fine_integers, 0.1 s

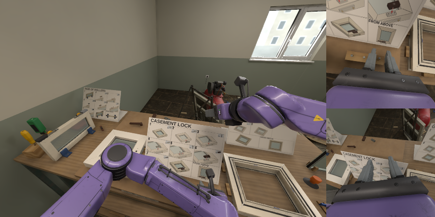R 513 -197 1269, 78 14 -61, 17 -99 0, 44. L 371 -181 965, 67 -14 -73, -21 -98 0, 27. Base. Head 2 32. Camera 140 2 1522, 85 2 -53, 3 -100 0
51340,-19710,126877,-27434,-2374,-13484,4402,37100,-18061,96538,28382,-2977,11137,2747,0,0,0,275,5621

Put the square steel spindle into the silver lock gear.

51341,-19716,126865,-27432,-2374,-13479,4402,37110,-18079,94723,28373,-2980,11139,2747,2,1,2,275,5621
